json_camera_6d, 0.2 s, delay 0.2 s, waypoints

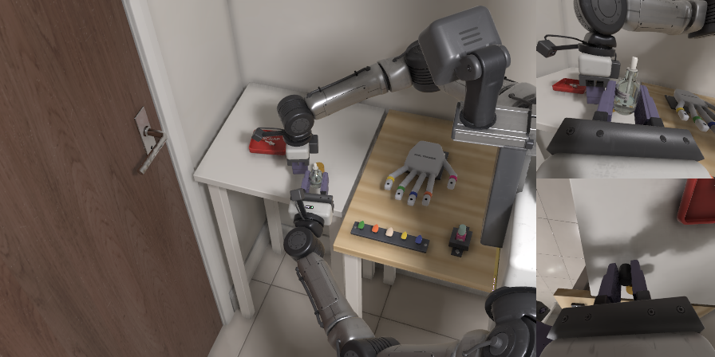R 81 -33 1754, 11 65 75, 7 -76 65, 19. L 113 2 1632, 19 -87 46, 97 10 -22, 31. Base. Camera 2131, -11 -65 -75
{"right": {"position": [0.081, -0.033, 1.754], "rotation": [-0.992, 0.019, 0.124, 0.067, -0.756, 0.651], "gripper": 0.019}, "left": {"position": [0.113, 0.002, 1.632], "rotation": [-0.148, -0.484, -0.862, 0.971, 0.096, -0.221], "gripper": 0.031}, "base": [0.000, 0.000, 0.000]}

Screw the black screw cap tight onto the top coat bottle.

{"right": {"position": [0.078, -0.079, 1.675], "rotation": [-0.991, 0.012, 0.130, 0.076, -0.756, 0.650], "gripper": 0.000}, "left": {"position": [0.112, 0.002, 1.632], "rotation": [-0.147, -0.484, -0.863, 0.971, 0.097, -0.220], "gripper": 0.000}, "base": [0.000, 0.000, 0.000]}
